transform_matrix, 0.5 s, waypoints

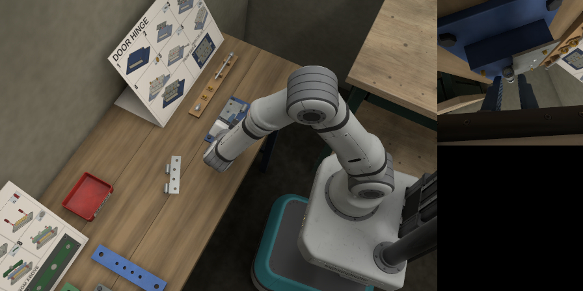R 462 -95 918, 3 -85 -53, 95 -13 27, 22. Camera 314 563 2069, 13 -43 -89, -94 -34 2
matrix: 0.298 0.954 0.028 0.462 0.512 -0.135 -0.848 -0.095 -0.805 0.267 -0.529 0.918; gripper: 0.022

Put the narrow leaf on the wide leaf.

matrix: 0.212 0.974 0.076 0.486 0.574 -0.061 -0.816 -0.046 -0.791 0.217 -0.572 0.951
